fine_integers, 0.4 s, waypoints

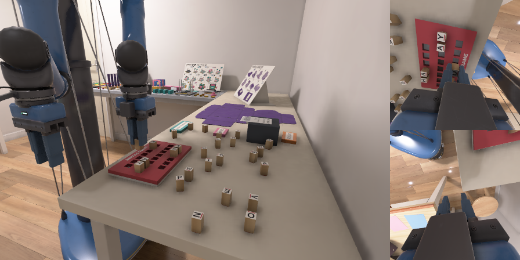R 309 -410 82, 0 0 -100, 100 3 0, 30. L 407 -226 75, 0 0 -100, -100 -3 0, 17. Base. Camera 752 -659 289, -35 88 -32, 93 38 2
30928,-40962,8195,21897,22516,-1,2998,40653,-22565,7471,-22519,21854,-35,1698,0,0,0

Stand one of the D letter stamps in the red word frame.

30918,-40940,8207,21899,22506,-2,2998,40503,-22796,5954,-22525,21847,-36,0,14,-19,-2
